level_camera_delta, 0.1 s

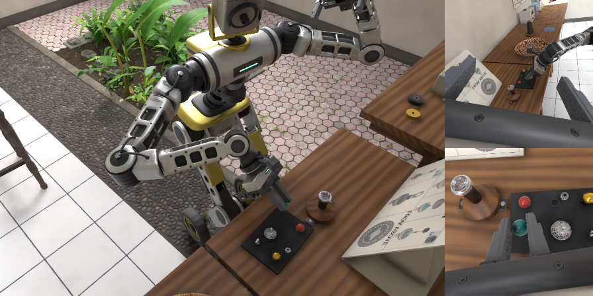R 145 753 535, 60 71 -37, -53 0 -85, 20. L 293 407 899, -39 19 -90, -80 41 43, 110. Base. Camera 835, -2 71 70, 100 2 0

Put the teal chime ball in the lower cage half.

R528463517499494498495 L500500500 B500500500
